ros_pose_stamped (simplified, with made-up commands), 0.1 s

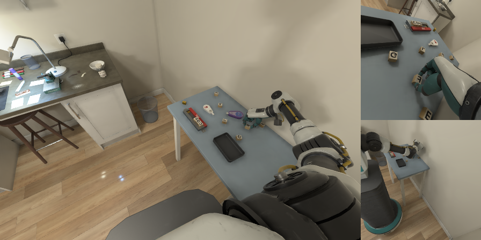R 374 -601 867, 0 1 -100, 80 60 1, 11, tips 15 28 124, 16 64 125, 6 43 71, -10 40 63, -21 39 57. Base. Head -23 50. Camera 64 -37 1519, 59 -25 -77, -39 -92 0
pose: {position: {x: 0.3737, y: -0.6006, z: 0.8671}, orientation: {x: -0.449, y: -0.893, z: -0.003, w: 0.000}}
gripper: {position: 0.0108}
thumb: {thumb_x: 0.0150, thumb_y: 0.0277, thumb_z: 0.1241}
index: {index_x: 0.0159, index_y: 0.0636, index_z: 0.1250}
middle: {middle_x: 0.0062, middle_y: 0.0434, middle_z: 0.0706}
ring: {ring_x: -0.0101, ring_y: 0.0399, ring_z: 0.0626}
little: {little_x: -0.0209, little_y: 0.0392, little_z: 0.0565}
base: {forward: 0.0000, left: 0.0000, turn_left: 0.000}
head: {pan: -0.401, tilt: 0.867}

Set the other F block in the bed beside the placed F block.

pose: {position: {x: 0.3779, y: -0.6004, z: 0.8928}, orientation: {x: -0.461, y: -0.887, z: -0.004, w: -0.003}}
gripper: {position: 0.0000}
thumb: {thumb_x: 0.0161, thumb_y: 0.0414, thumb_z: 0.1202}
index: {index_x: 0.0177, index_y: 0.0500, index_z: 0.1211}
middle: {middle_x: 0.0061, middle_y: 0.0434, middle_z: 0.0684}
ring: {ring_x: -0.0101, ring_y: 0.0400, ring_z: 0.0611}
little: {little_x: -0.0205, little_y: 0.0399, little_z: 0.0550}
base: {forward: 0.0000, left: 0.0001, turn_left: 0.000}
